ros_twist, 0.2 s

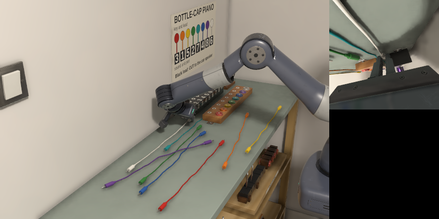R 625 -22 844, -4 -76 -65, 100 -6 2, 10. Base. Camera 30 1211 1467, 46 -80 -40, -87 -49 -2

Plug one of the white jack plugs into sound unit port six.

twist: {linear: {x: -0.020, y: -0.062, z: 0.101}, angular: {x: 0.30, y: -0.29, z: -0.26}}
gripper: {position: 0.000}
cmd_vel: {linear: {x: 0.000, y: 0.000}, angular: {z: 0.00}}
